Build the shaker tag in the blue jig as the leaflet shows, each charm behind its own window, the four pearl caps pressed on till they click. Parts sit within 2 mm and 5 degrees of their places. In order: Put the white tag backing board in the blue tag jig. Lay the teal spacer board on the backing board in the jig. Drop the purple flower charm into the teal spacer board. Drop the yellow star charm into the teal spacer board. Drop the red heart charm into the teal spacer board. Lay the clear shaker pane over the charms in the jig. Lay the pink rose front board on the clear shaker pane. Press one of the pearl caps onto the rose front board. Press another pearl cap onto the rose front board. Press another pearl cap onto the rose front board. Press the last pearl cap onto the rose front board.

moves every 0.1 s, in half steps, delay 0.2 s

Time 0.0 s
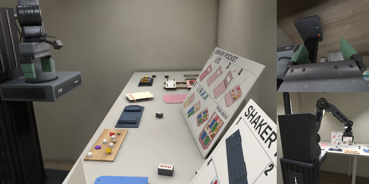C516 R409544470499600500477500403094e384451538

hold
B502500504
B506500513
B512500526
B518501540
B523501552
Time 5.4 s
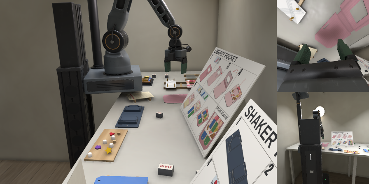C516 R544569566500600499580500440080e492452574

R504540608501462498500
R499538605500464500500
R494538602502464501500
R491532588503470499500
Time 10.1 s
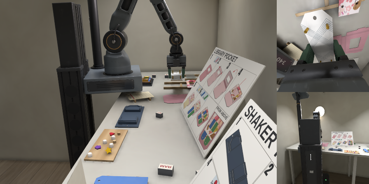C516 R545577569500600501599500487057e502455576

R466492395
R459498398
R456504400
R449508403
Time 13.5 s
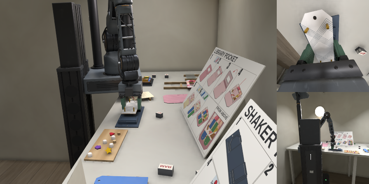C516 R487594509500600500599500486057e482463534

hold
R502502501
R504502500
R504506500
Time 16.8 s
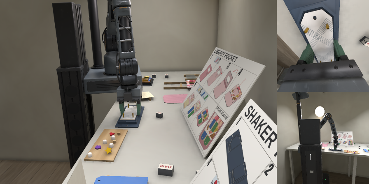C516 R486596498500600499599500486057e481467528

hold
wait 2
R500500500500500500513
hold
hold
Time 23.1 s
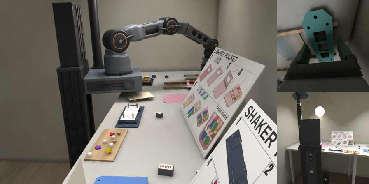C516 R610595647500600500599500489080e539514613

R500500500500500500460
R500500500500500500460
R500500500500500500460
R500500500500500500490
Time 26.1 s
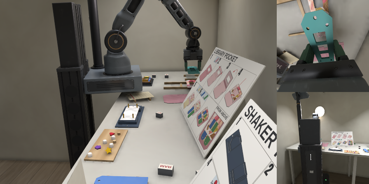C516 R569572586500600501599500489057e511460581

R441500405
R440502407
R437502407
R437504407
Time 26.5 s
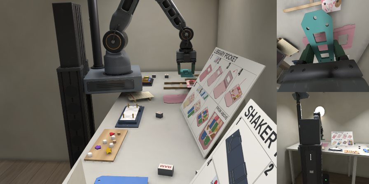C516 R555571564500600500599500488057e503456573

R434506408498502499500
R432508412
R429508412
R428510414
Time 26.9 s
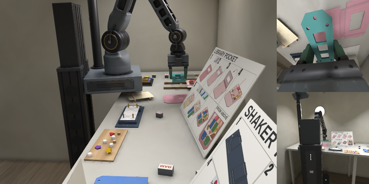C516 R542572546500600501599500488057e497454566

R427512416
R424514418
R420516420
R418518424
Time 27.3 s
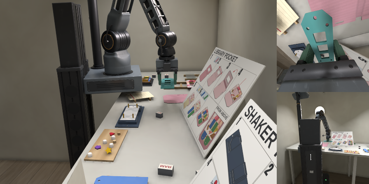C516 R527574528501600501599499488057e492454559

R416520427498500503500
R414522431
R413524435499502502500
R414526441
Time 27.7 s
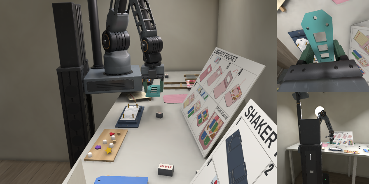C516 R512577515501600501599499488057e487456550

R423526453
R438526464
R458522477
R475520487
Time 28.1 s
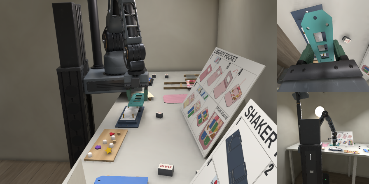C516 R494582502501600501599499487057e481459540

R488516493
R496512495
R499508497
R500506500
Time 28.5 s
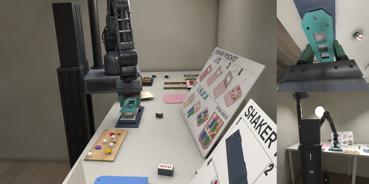C516 R487587499500600501599500487057e479462535

R500506500
hold
hold
hold
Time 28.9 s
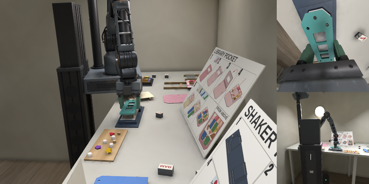C516 R486589498500600500599500487057e479463534

hold
R502502501
R501504503
R499506502
R500508500
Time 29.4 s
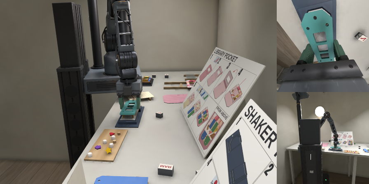C516 R486589498500600500599500487057e479463534

R500510500
R500510500
R500508500
R500508500
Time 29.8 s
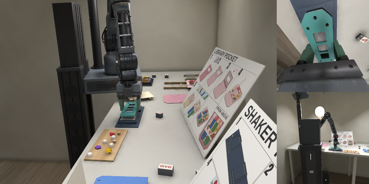C516 R486591498500600500599500487057e480464532

R500508500
R500510500
R500510500
hold
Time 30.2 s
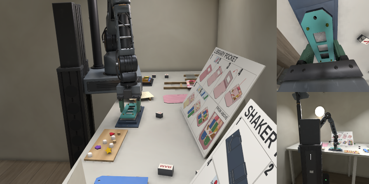C516 R486593498500600500599500487057e480465531

R500502500
hold
hold
hold
R500500500500500500513
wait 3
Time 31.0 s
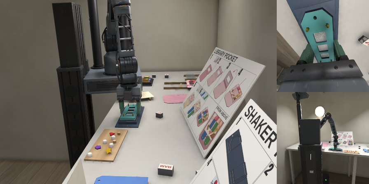C516 R486594498500600500599500487057e480466530

hold
hold
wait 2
R500486500
R499470497
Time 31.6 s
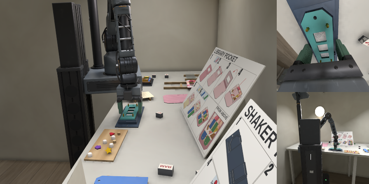C516 R486594498500600500599500487070e480466530

R493456481498506499500
R485452460500512500480
R474454432500516500500
R466458411500520500500
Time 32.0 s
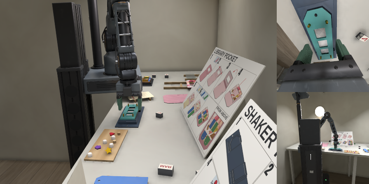C516 R486589497500600500599500485070e479463533

R461468399500522500500
R460476393500524500500
R461488392499524502500
R462498390499524502500
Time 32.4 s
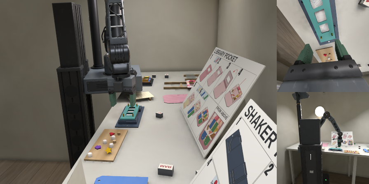C516 R479580480500600500596500472062e474464532

R463510393500524500500
R463518393500524500500
R463526395498524499500
R465532401497522501500
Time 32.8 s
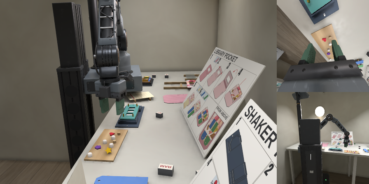C516 R471579457500600501590500455050e471474521

R470532416497520501500
R476528432499516502500
R483522452500512500500
R488518469498508499500
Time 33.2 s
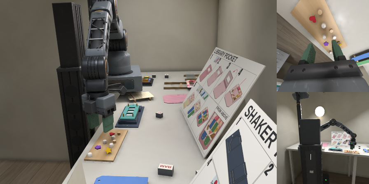C516 R463584437500600500581500441050e467490509

R495510485
hold
hold
hold
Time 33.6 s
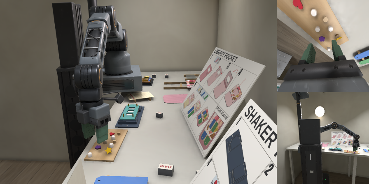C516 R461588430500600500577500436050e466500505

R502502501500494500497
R501504503500488500500
R502508504500480500500
R502510504500476500500
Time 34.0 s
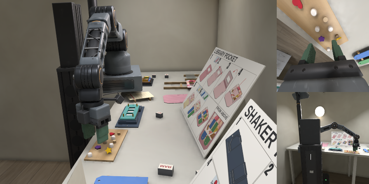C516 R461588430500600500579500439050e466500505

R504516505500474500500
R501520506500476500497
R501524503500484500500
R501524503500494500497
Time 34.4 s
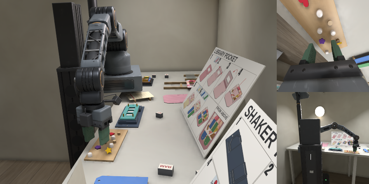C516 R461590430500600500587500451047e466500504

R502522501499498502500
R500516500499500502497
R500514500500500500500
R499516502502500501497
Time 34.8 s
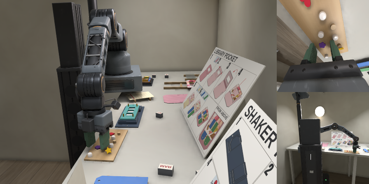C516 R462595431500600499591500458038e466502504

R500504500500500500500
R500500500500500500497
hold
R500500500500500500497
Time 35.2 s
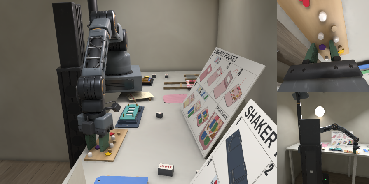C516 R462597431500600500591500458032e466504503

hold
R500500500500500500497
hold
R500500500500500500497
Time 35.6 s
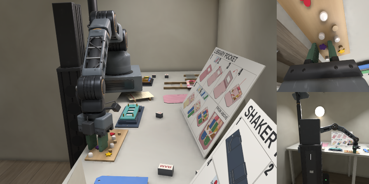C516 R461597431500600500591500458026e466504503

hold
R500500500500500500497
hold
R500500500500500500497
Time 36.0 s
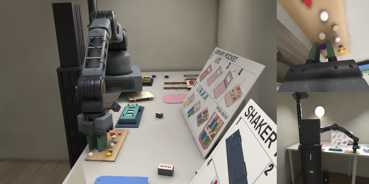C516 R461597431500600500591500458020e466504503

hold
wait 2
R500488500
R502474501498502499500
R507460516498510499500
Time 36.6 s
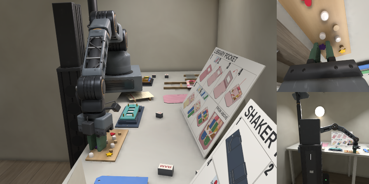C516 R461597431500600500591500458019e466504503

R513454536500522500500
R524448557502532501500
R531450573502538501500
R535458585500542500500
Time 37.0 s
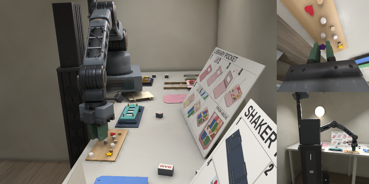C516 R463588436500600499586500448019e467496506

R536468590500542500500
R537480593503542499500
R538490596503542499500
R539500597501542498500
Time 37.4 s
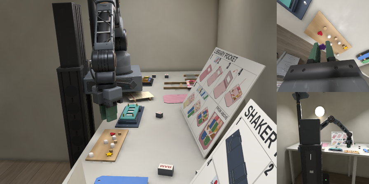C516 R470580453499600499567499426019e470478517

R539510597500540500500
R537518593503540499500
R534522589503538499500
R528524576503532499500
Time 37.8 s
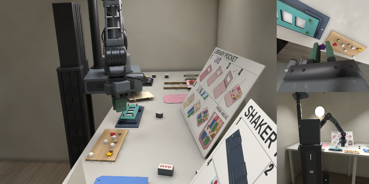C516 R479581473499600499542499409019e474468527

R522524560500526500500
R515522537500518500500
R508520521500512500500
R504518509
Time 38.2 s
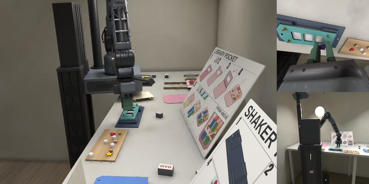C516 R484586488500600499521499402019e477464531

R501518503
R500516500
R500512500
R500508500
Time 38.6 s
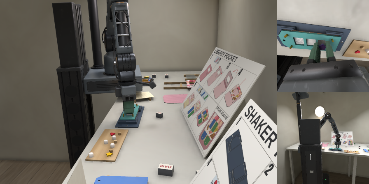C516 R485590490500600500518500402019e478466530

R500506500
R500504500
hold
hold
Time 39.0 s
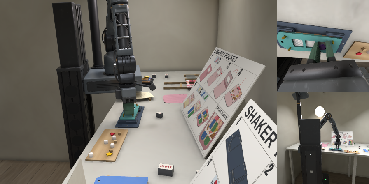C516 R485592489500600500518500402019e479467528

R500502500
R500502500500502500500
R501502498
R501500498500500500506
R500500500
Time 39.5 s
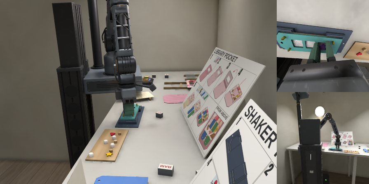C516 R485592489500600500517500401019e479467528

hold
hold
hold
hold
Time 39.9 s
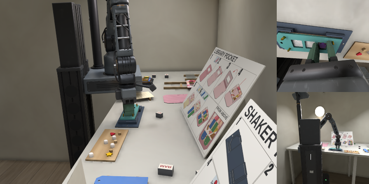C516 R485592489500600500517500402025e479467528

R500486500
R499470497501498498500
R496458479501488498500
R492456455500476500505
R487460426500464500500
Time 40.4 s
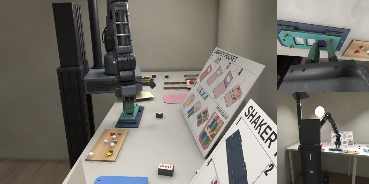C516 R485588489500600500519500402025e478466530

R481466404500458500500
R478478390500454500500
R477488388499452502500
R479502389499452502500
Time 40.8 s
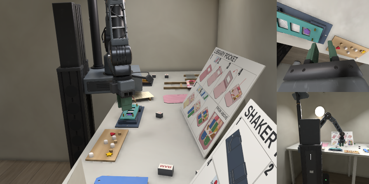C516 R481580472500600500544500410030e476466529

R479512389500452500500
R479524389500452500500
R480532391498452499500
R479540396497452501500
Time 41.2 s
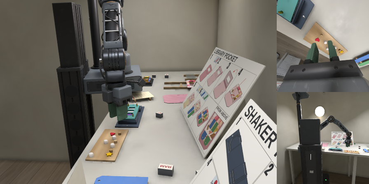C516 R477581449500600501572501430030e474478517

R479542400497454501500
R482540414497460501500
R486534431498468499500
R491524450498478499500
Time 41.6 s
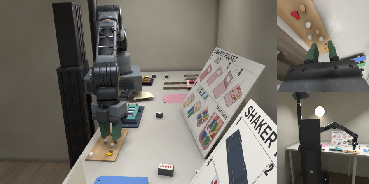C516 R473588428500600501591501458030e472499505

R494516468498486499500
R496508483497492501500
R499502494
hold
